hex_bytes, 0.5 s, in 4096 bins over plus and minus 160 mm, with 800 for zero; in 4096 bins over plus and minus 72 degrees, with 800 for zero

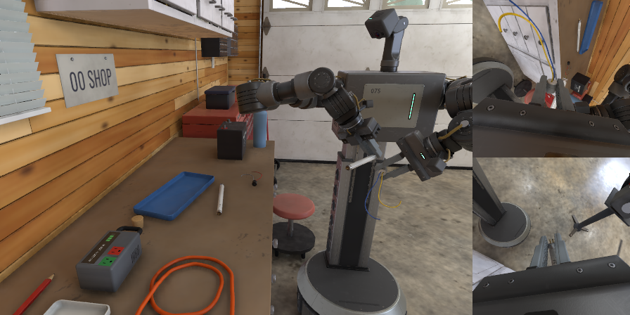R 433 298 858, 65 76 3, 50 -40 -77, 14. L 384 295 704, -60 64 48, -50 -77 40, 18. Camera 492, 0 34 94, 100 0 0

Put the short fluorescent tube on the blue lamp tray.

8F39F29028A5867677FFF800800800800800800FF9
